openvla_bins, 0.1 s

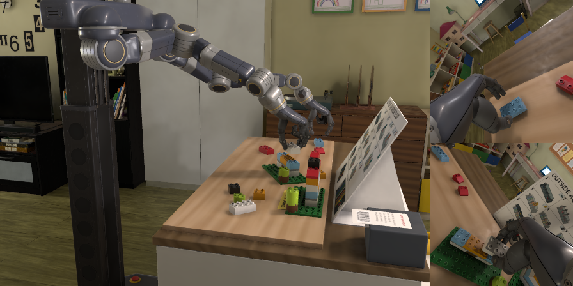R 248 8 1369, 2 97 24, 98 -6 18, 27, tips 15 25 124, 23 66 125, 6 66 125, -10 42 56, -22 42 51. L 433 -46 1772, 1 97 24, -99 -2 10, 43, tips 15 -18 124, 24 -76 126, 6 -76 125, -10 -40 66, -21 -38 59. Base. Camera 456, -1 -97 -24

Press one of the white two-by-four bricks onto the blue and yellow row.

128 134 130 127 125 132 32 128 128 128 128 128 128 128 128 128 128 128 128 128 128 128 128 128 128 128 128 128 115 128 128 128 128 128 128 128 128 128 128 128 128 128 128 128 128 128 128
